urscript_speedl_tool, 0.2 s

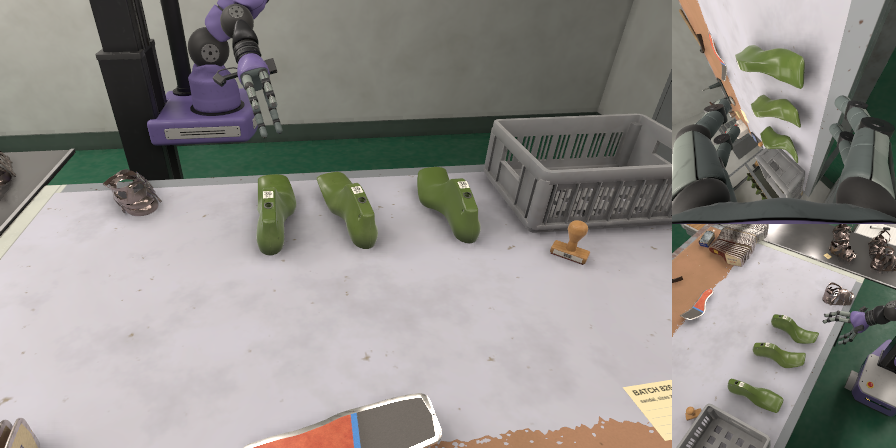R -154 376 974, 31 67 -68, -4 72 69, 118, tips 18 -68 147, 18 65 147, -18 65 147, -18 -65 147. Camera 528, 0 56 83, 100 0 0

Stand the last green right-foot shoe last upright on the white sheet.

speedl(in_tool([-0.001, -0.006, -0.023, 0.00, 0.00, 0.00]), a=5)
rq_move(0)
set_thumb([0.000, 0.000, 0.000])
set_index([0.000, 0.011, -0.003])
set_middle([0.000, 0.011, 0.002])
set_ring([0.000, -0.015, 0.001])
